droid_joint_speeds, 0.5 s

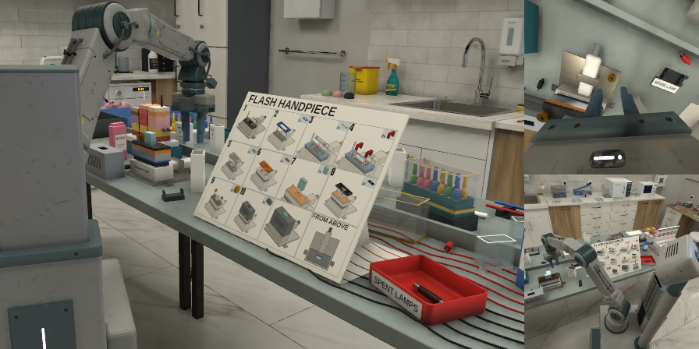R joints 30 32 -15 74 8 75 -2, 506 -367 112, -1 1 -100, -69 -72 0, 32. Torso joints 401. Base. Camera -893 -51 384, 91 -34 -25, -34 -94 2

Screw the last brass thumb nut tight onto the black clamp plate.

[0.26, 0.05, 0.41, 0.17, -0.23, -0.25, -1.78, 0.71, 0.000, 0.000, 0.000, 0.000]
